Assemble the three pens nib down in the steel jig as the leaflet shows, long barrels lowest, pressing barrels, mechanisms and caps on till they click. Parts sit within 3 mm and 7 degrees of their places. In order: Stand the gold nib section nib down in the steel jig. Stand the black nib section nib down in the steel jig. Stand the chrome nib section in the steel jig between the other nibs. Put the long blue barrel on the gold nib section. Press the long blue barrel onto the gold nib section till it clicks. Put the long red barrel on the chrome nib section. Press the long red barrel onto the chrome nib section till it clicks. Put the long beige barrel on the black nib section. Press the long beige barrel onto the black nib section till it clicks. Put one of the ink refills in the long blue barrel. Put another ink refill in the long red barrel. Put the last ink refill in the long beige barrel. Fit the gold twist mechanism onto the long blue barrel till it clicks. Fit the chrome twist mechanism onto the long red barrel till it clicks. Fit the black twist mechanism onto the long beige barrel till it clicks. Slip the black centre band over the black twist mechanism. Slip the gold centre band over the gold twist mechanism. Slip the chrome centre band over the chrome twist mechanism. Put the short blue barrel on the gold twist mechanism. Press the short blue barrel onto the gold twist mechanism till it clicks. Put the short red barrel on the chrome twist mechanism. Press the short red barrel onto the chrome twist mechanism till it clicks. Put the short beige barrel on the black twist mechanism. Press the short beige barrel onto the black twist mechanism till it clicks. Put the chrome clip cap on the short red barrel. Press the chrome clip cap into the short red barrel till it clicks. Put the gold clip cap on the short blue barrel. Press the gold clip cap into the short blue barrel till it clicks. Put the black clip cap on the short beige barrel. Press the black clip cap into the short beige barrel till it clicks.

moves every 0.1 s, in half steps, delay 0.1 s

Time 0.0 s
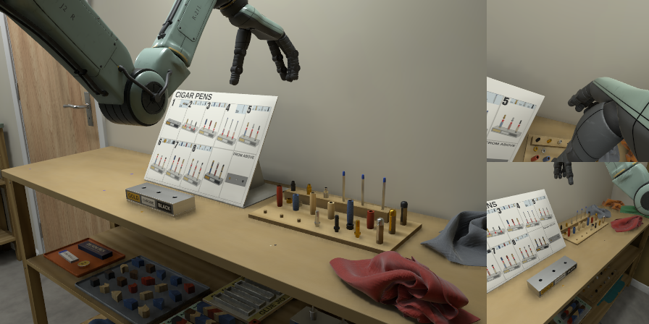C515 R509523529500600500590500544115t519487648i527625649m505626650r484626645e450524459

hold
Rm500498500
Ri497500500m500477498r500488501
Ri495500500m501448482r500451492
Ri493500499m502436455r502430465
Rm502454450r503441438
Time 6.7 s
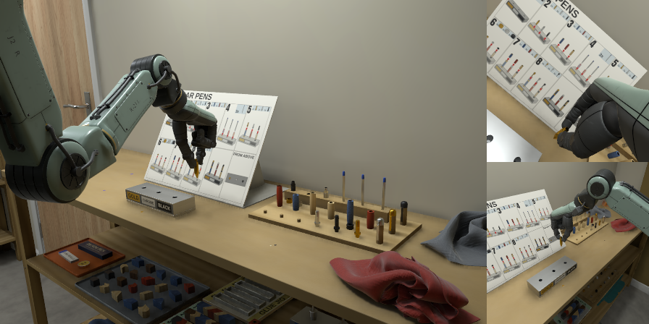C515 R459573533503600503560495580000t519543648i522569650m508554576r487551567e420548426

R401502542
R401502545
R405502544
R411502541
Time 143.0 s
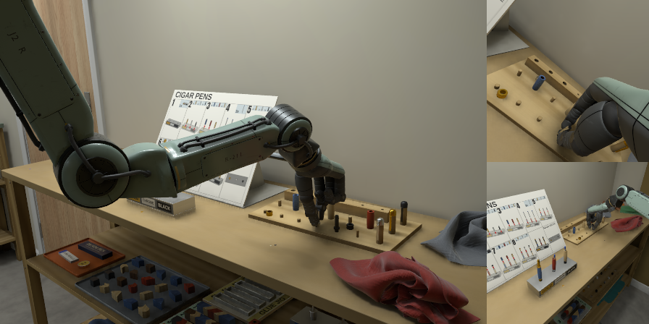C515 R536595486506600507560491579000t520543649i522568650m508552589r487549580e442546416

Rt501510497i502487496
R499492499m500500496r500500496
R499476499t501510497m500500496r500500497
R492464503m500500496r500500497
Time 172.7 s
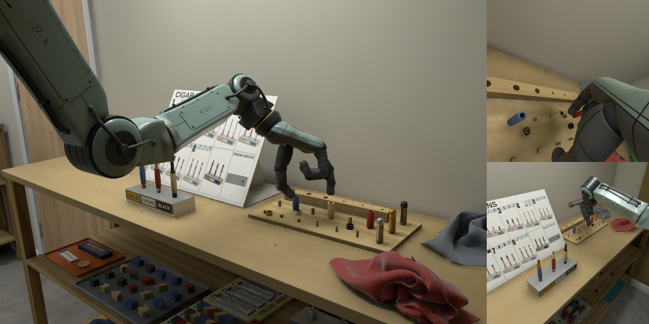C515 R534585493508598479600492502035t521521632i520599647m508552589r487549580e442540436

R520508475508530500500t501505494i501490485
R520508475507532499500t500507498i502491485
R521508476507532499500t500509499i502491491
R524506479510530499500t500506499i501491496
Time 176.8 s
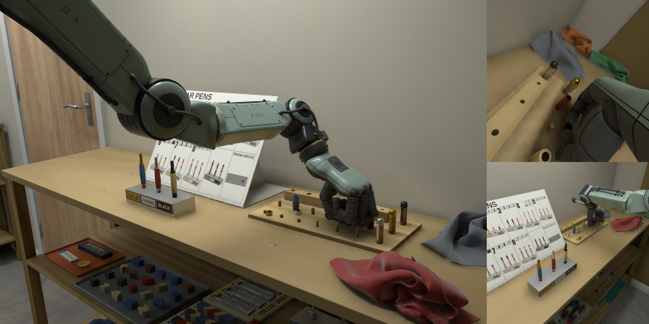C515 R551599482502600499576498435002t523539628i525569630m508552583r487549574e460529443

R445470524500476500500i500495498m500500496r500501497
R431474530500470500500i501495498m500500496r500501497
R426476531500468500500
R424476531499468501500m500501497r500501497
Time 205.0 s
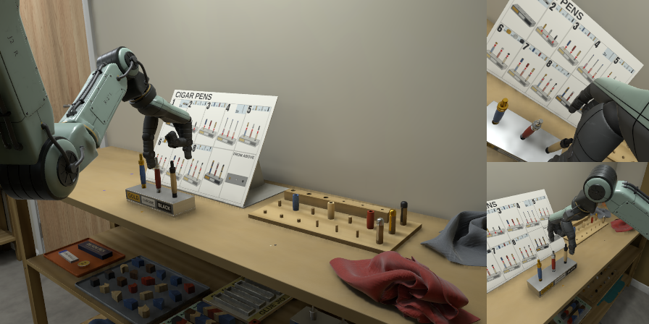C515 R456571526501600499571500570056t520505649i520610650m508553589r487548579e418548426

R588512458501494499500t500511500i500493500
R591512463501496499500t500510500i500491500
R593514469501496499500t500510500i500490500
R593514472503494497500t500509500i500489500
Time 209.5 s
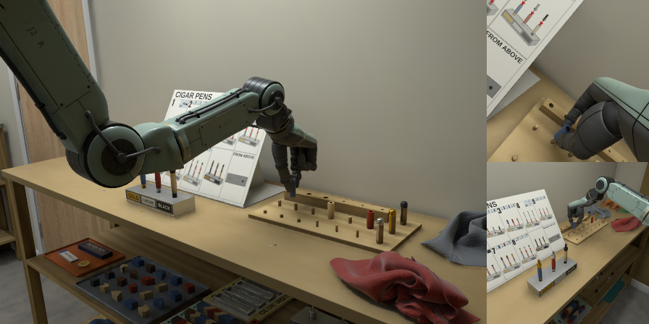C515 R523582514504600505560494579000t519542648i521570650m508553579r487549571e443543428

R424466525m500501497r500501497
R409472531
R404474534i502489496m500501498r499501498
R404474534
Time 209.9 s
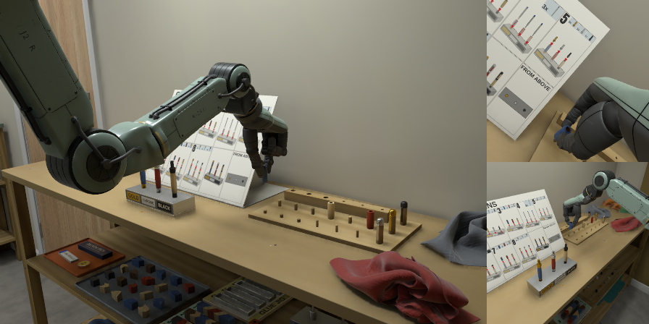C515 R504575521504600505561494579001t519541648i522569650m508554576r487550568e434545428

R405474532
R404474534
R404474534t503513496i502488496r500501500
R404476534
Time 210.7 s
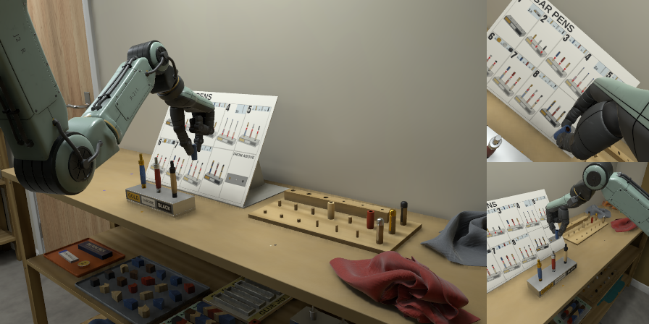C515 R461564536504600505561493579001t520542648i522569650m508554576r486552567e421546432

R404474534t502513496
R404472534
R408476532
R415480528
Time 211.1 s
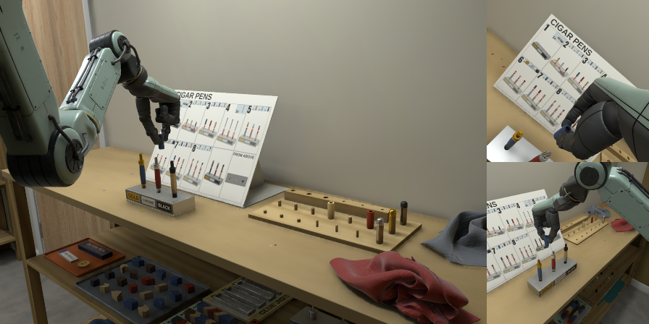C515 R437557544504600505561493579001t520542648i522569650m508554576r486552567e415544438

R436490521
R460504514
R483508506
R496504501
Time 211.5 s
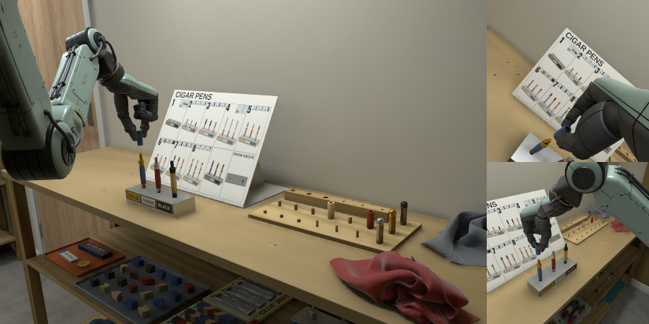C515 R429558546504600505561493579001t520542648i522569650m508554576r486552567e412543441

hold
hold
R501508499
R501516499
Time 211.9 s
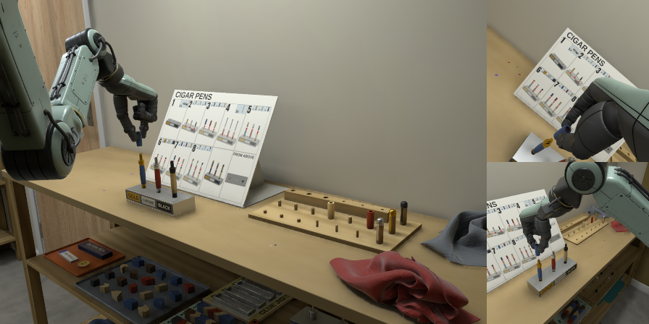C515 R429559546504600505561494579001t520542648i522569650m508554576r486552567e412543440

R503520500500500503500
R503516500
R500512500
R500512500
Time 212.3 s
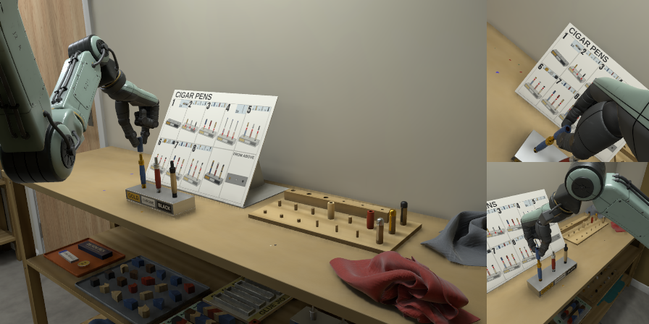C515 R429562546502600505561494579001t520542648i522569650m508554576r486552567e412544439

R500516500
R500518500
R500516500
R500516500
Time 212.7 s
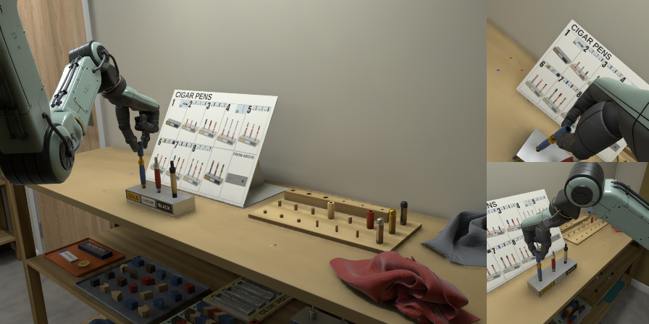C515 R429565547503600505561494579001t520542648i522569650m508554576r486552567e412544438

hold
hold
hold
Rt502507498i501494498
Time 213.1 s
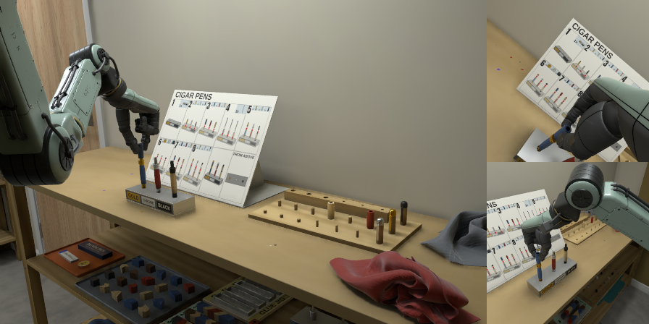C515 R429566547503600505561494579001t520542648i522570650m508554576r486552567e412544438

R500506497t501500500i500499500
Rt500499500i500501500
Rt500499500
Rt500499500i500501500
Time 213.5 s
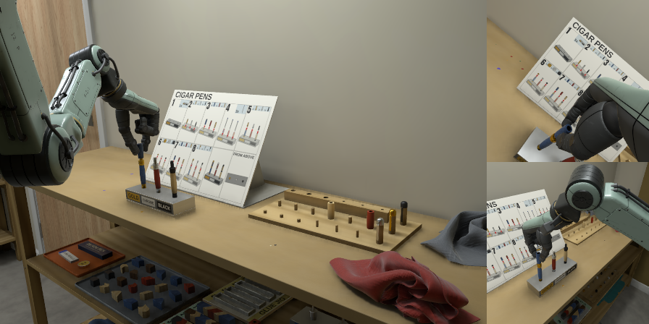C515 R429567546503600505561494579003t520540649i522571650m508554576r486552567e412545437

Rt500499500
Rt500495500i499505500m500500501r500500501
Ri499506500m500501504r500498505
Rm500498508r501497508
Rt500499500m500496507r501497508
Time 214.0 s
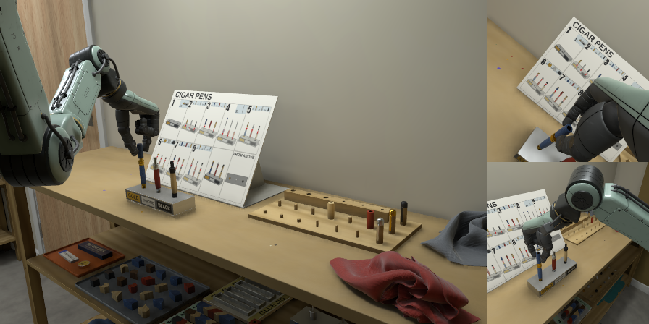C515 R429567546503600505561494579011t520535649i521577650m508554580r486550572e412545437

R500494500m500499507r500499506
R500482500m499501506r500500504
R500474500r500500503
R500468500
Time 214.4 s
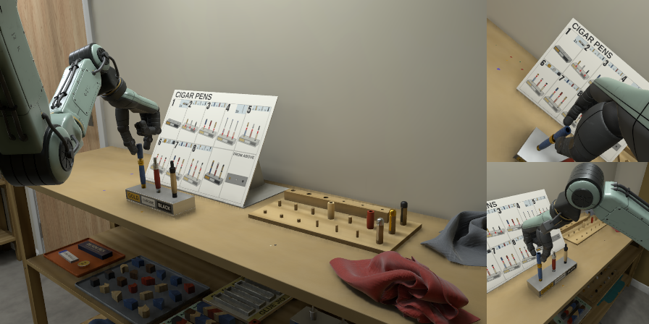C515 R429564546503600505561494579011t520535649i521578650m508552588r487548578e412544438

R500470500m500500501
R500474500
R500482500
hold
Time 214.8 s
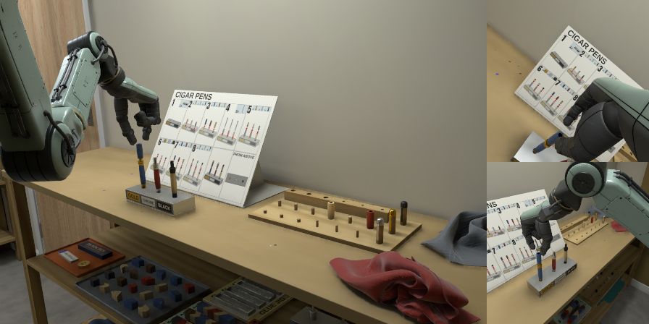C515 R429558546503600505561494579011t520535649i521578650m508553589r487548580e412543441

hold
hold
Rt500503500i500495500
Rt500504500i500494500
Rt499504500i500494500
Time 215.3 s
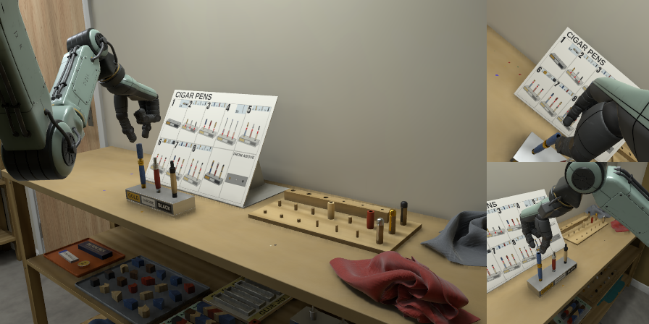C515 R429558546503600505561494579007t520537649i521574651m508553589r487548580e412543441

Rt500504500i501494500
Rt500504500i501494500
Rt500504500i501493500
Rt500504500i501493500
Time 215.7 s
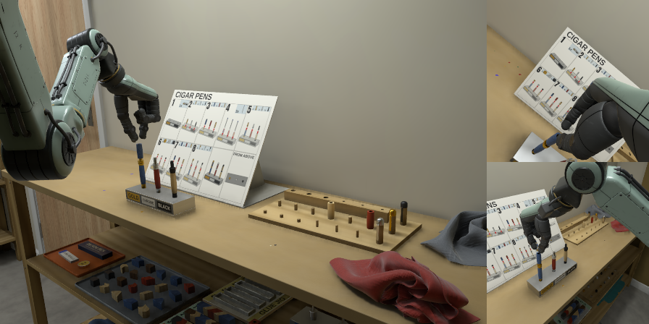C515 R429558546503600505561494579000t520542649i522567651m508553589r487548580e412543441

Rt500504500
Rt500504500i500497499
Rt500504500
R500504500t500505500
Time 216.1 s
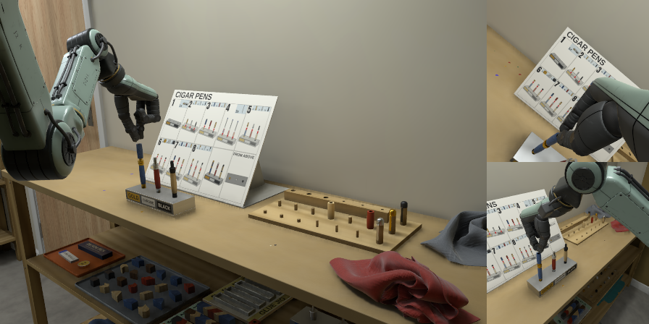C515 R429558546503600505561494579000t520545649i523561650m508553589r487548580e412543441

R500510497499500499500t500502499i500501500
R499514496t500503499i500500501
R499514499499500499500t500502499
R499510501t500506498i500497499m500500499r500500499
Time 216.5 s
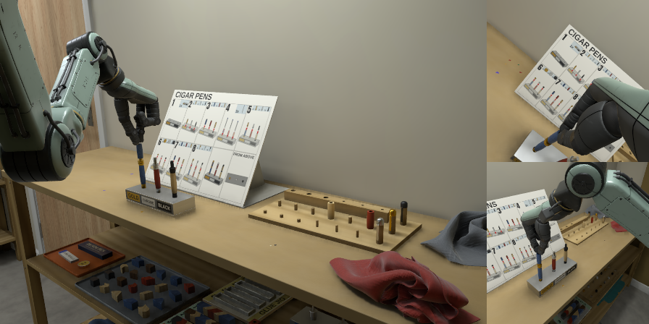C515 R429561546504600504561495579000t519546649i523562650m508553589r487548580e412544440

R499506504m500500496r500500497
R500510503t501508498i501492498r500500496
R500516503t501512497i502488496m500500496
R500522500m500500496r500500497
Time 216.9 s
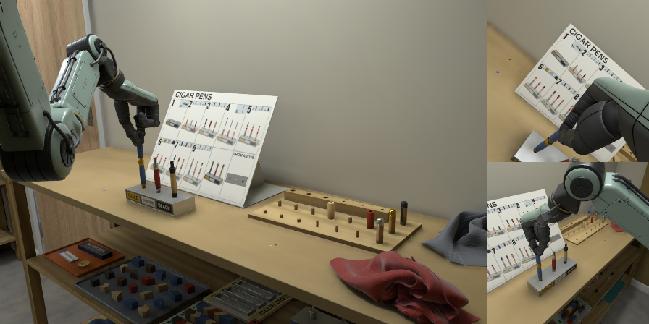C515 R429562547504600505561494579000t519547649i522561650m508553585r487548576e412543440

R499526499t502510497i502490497r500500497
R500526497t502511496i503486495m500500496r500500497
Rm500500496r500501497
Rr500501497
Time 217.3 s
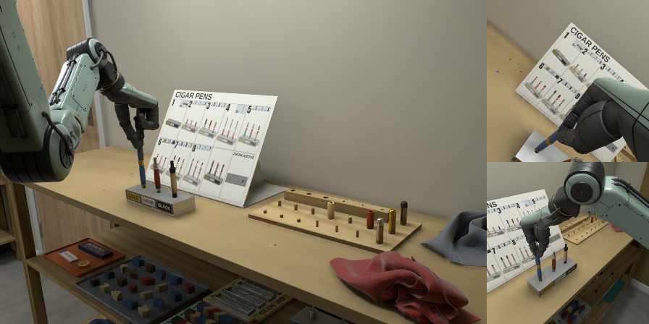C515 R429563547504600505561493579000t520547649i525560650m508553579r487549572e412544439

Ri501487495m500500497r500501497
R499516499m500501497r500501497
R499510499
R500504500r500501498
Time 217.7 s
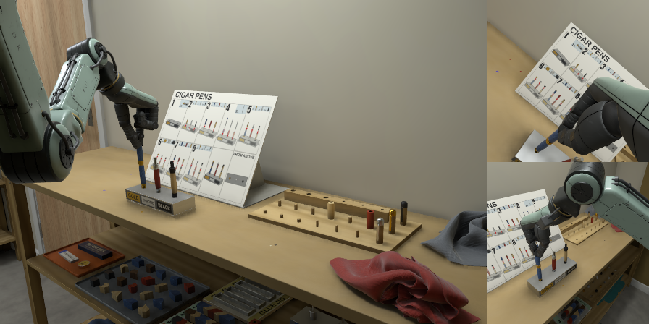C515 R429563547504600505561494579000t520547649i524559650m508554576r487550568e412544439

R501498501r500502499
R501492499
R501484499
R503478497t500506498i499497499m500500501r500499501
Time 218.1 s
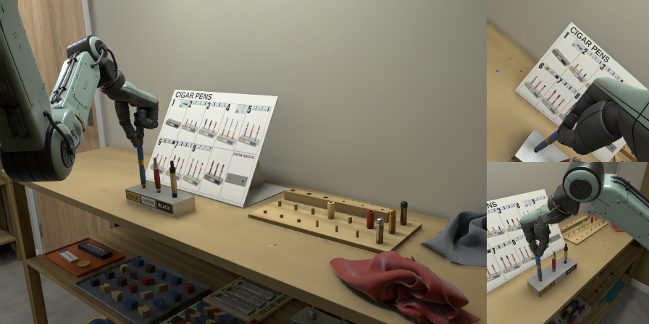C515 R429561547504600504561495579000t520547649i524559650m508554576r487552567e412543440

R506478494m500499504r500498503
R507484496t500507498i499496498m500499505r500498504
R504492499t501512496i501490496m500500502r500500502
Rt502512496i502489496m500501498r500501499
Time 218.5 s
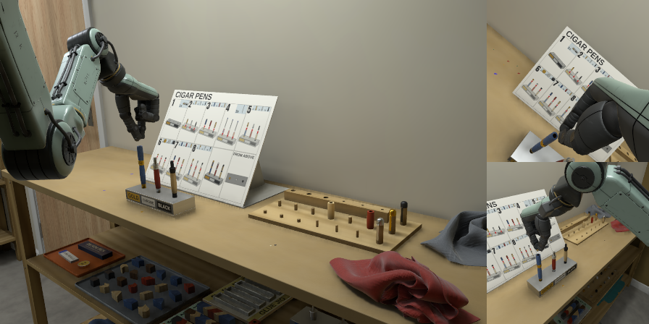C515 R430557546504600504561494579000t519547648i523561650m508553580r487550571e413543441

Rr500501498
Rt502508498i502492498m500500497r500501497
R508502494t502505498i501495498m500500499r500500499
R525504486t501497499i499506500m500499504r500498504
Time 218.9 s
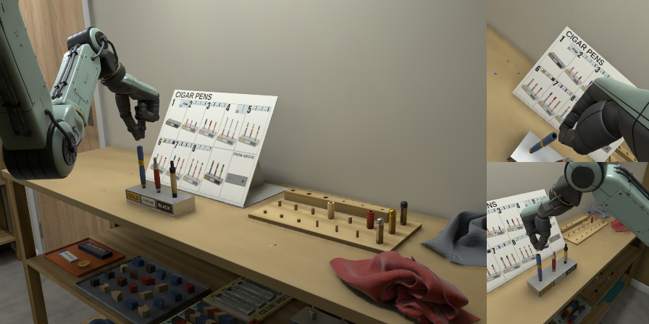C515 R431558545504600504561495579000t519547649i524560650m508554577r487551568e413543441

R550508476t500489500i499510500m500499510r500500508
R572512465t500488500i497520502m500501509r500500508
R588516458i497519501m500500507r500499507
R595516454i498510500m500500504
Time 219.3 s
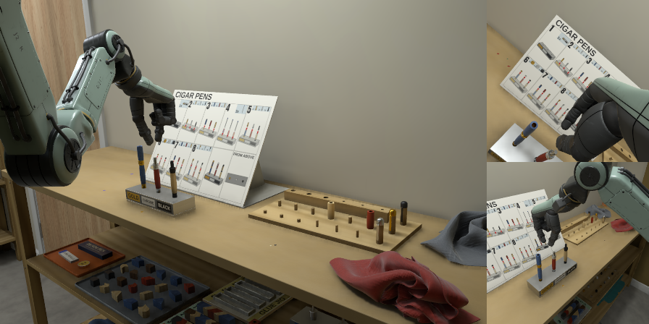C515 R448561537503600504560495579013t519534648i521579651m508553588r487549578e417545435

R596516452m500500502
R595516454m500500501
R595518454
R598516454t500501500
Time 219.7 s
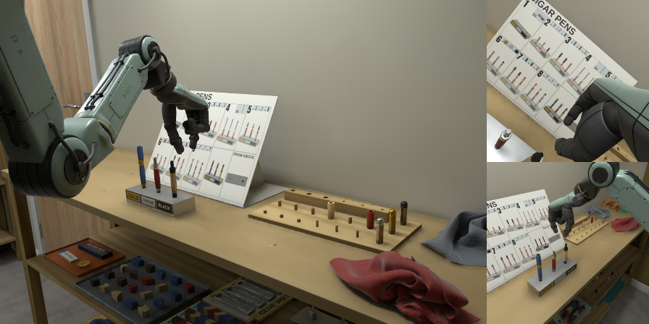C515 R470564527503600504560495580014t519533648i521579651m508553589r487549579e423547427

R598516454
R596516452
R596516452
R595516454
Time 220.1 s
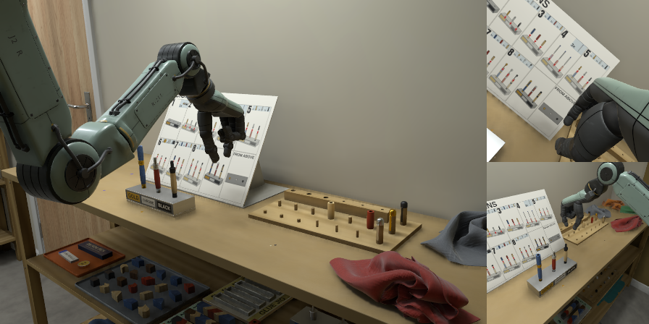C515 R489567517503600504560495580012t519534648i521579651m508553589r487549579e428547424

R595516454
R596516452
R598516454
R598516454
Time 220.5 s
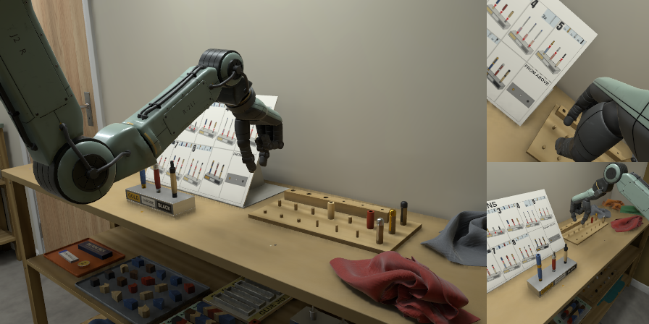C515 R510571507503600504560495580012t519534648i521579651m508553589r487549579e436546423

R596518452
R596516452
R595516454
R595514454
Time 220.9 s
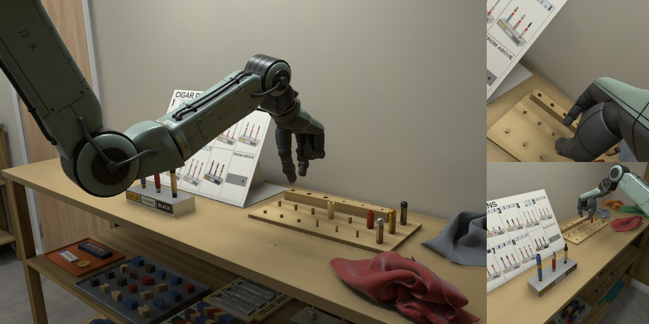C515 R532575496503600504560495580012t519534648i521579651m508553589r487549579e446543423

R596514452
R596516452
R593516455
R588516458
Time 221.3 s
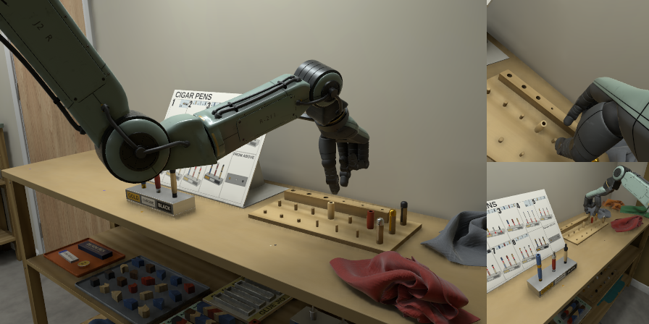C515 R553579486503600504560495580012t519534648i521579651m508553589r487549579e460537422

R571518466
R544520479
R521516490
hold
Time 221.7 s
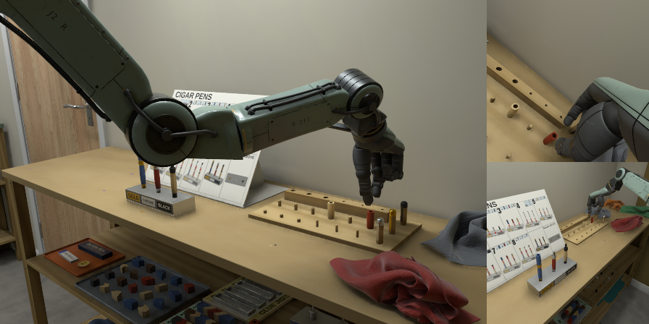C515 R565583480503600504561495579012t519534648i521579651m508553589r487549579e468532421

hold
R497500500
hold
R499508501
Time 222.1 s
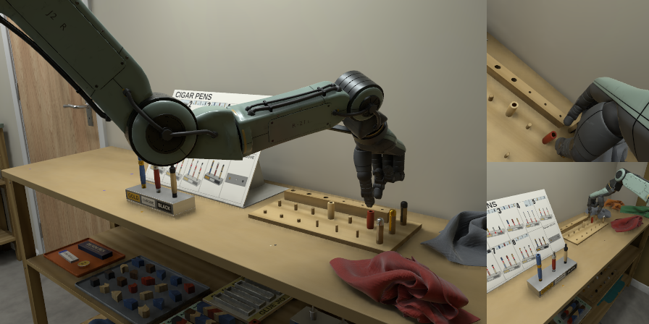C515 R565583480504600504561494579012t519534648i521579651m508553589r487549579e468532421

R496520504501500499500
R494530506
R496534504
R497534503
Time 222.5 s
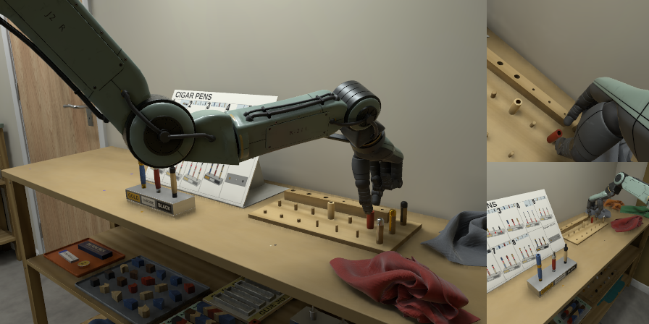C515 R564589481504600505561494579012t519534648i521579651m508553589r487549579e467533421

R499530501
R500520500
R500508500
hold
